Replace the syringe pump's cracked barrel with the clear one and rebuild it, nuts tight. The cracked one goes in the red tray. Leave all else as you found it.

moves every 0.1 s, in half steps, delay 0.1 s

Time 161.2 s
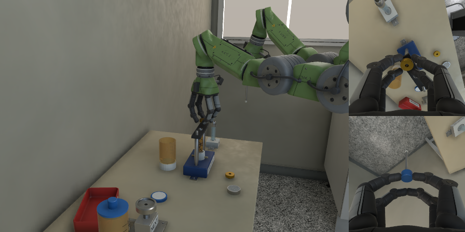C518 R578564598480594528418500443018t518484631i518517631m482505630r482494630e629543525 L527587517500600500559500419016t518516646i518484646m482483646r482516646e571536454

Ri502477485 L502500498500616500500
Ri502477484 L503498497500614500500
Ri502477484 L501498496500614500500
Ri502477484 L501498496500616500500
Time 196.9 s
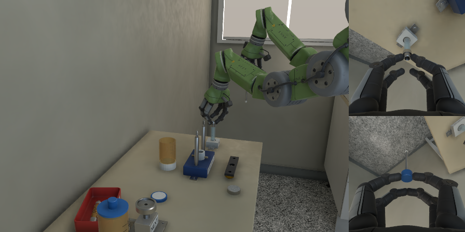C518 R578564598480594528418500443018t518484631i518517631m482505630r482494630e629543525 L539599555487594531408500461012t519515647i518486647m482489646r482514646e578547464

Li500501500m500505500r500496500
Li500500501r500496500
L501498496m500504500r500495500
Lr500495500
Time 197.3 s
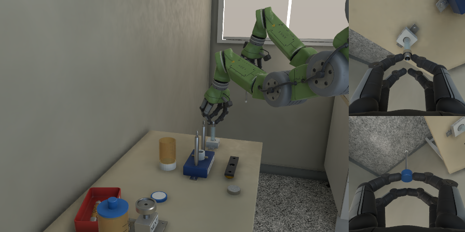C518 R578564598480594528418500443018t518484631i518517631m482505630r482494630e629543525 L539599555487594531408500461014t518516647i518486647m482493647r482509646e578547464

Lt501496499i500507498m500505498r500495498
Lt501488495i500519491m500517491r500484491
Lt500480491i500529484m500528483r500474484
Lt500478489i500531482m500531480r500471481
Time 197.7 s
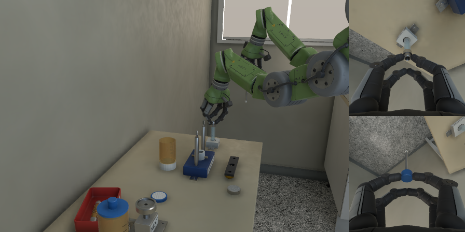C518 R578564598480594528418500443018t518484631i518517631m482505630r482494630e629543525 L539599555487594531408500461011t519515646i518488647m482495646r482506646e578547464

Lt500478489
L501488496
L501476496
L500464498
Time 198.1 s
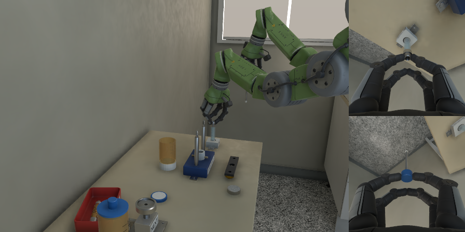C518 R578564598480594528418500443018t518484631i518517631m482505630r482494630e629543525 L539599555487594531408500461009t519513646i518489646m482496646r482506645e578547464

L500456498
L501460496
L503468497
hold
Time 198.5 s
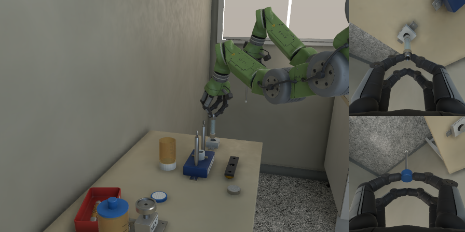C518 R578564598480594528418500443018t518484631i518517631m482505630r482494630e629543525 L539591555487594532408500461009t519513646i518489646m482496646r482506645e577545465

L500492498
hold
hold
L497486485500496500500
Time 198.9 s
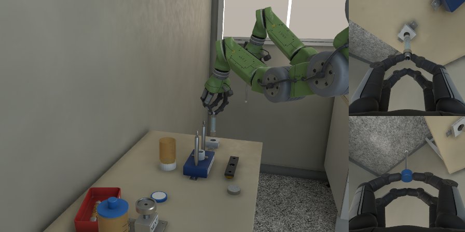C518 R578564598480594528418500443018t518484631i518517631m482505630r482494630e629543525 L539589555487594531408500461009t519513646i518489646m482496646r482506645e577544465

L493472468500490500500
L487458438498480500500
L485452407497470497500t499478489i501530484
L493464380497462497500
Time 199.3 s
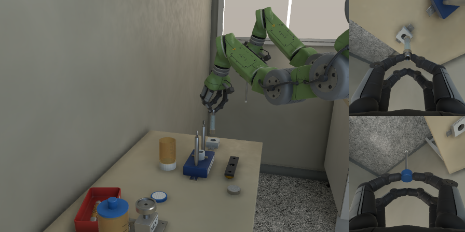C518 R578564598480594528418500443018t518484631i518517631m482505630r482494630e629543525 L537584549484594530411500455009t519513646i518489646m482496646r482506645e578546462

L500484365496458499500i501530484
Re498498502 L505498362498456502500i501530484e530544418
L503502372498456502500i501530483
L487504399498466500500
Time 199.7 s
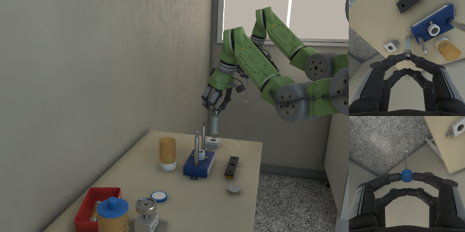C518 R578564598480594528418500443018t518484631i518517631m482505630r482494630e629543525 L536580523477594524427500431009t518513646i518488646m482496646r482506645e583553445

L466504431498476500500
L440508463
L427510487498494500500
L441510498
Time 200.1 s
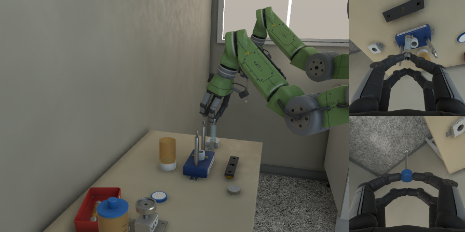C518 R578564597480594528418500443018t518484631i518517631m482505630r482494630e629543525 L530581507473594519441500419009t518513646i518488646m482496646r482506645e583556437

L467510499
L491506496
L501500496
L503498497500500502500
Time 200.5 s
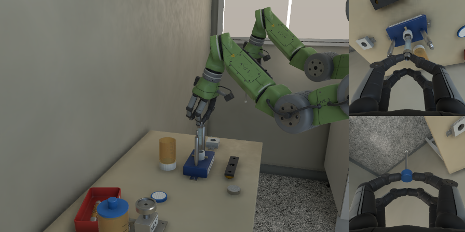C518 R577565598480594528418500443018t518484631i518517631m482505630r482494630e629543525 L521583507473595518442499418009t518513646i518488646m482496646r482506645e579556439

hold
hold
hold
hold
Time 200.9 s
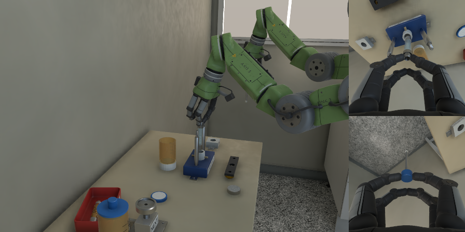C518 R578564598480594528418500443018t518484631i518517631m482505630r482494630e629543525 L521583507473595518442498419009t518513646i518488646m482496646r482506645e579556439

L501498494503500497500
L499498494504500493500
L499498494503500495500
hold
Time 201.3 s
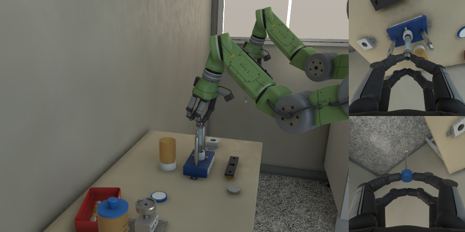C518 R578564598480594528418500443018t518484631i518517631m482505630r482494630e629543525 L521584507475595519442501418009t518513646i518488646m482496646r482506645e579556439

L500500498
hold
hold
L503504497
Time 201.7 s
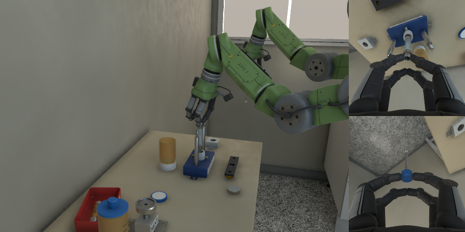C518 R578564598480594528418500443018t518484631i518517631m482505630r482494630e629543525 L520584507476595520442502419009t518513646i518488646m482496646r482506645e579556439

L505510495
L505512495
L503512497
hold
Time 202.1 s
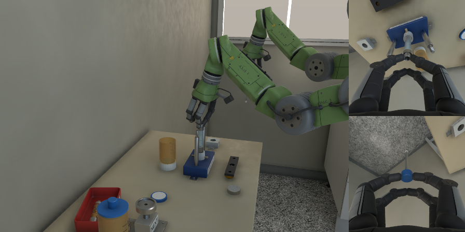C518 R578564598480594528418500443018t518484631i518517631m482505630r482494630e629543525 L521586507476595519442502418009t518513646i518488646m482496646r482506645e579557438

L501506496
hold
hold
L501500496
L501494496
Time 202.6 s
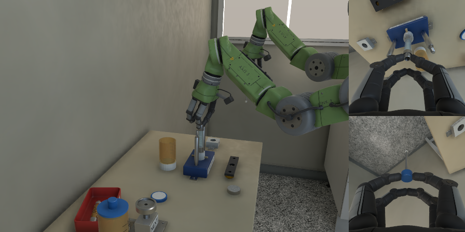C518 R578564598480594528418500443018t518484631i518517631m482505630r482494630e629543525 L521586507476595520442502418008t518513646i518489646m482496646r482506645e579557438

L501486496
L503482497
L503486497
hold
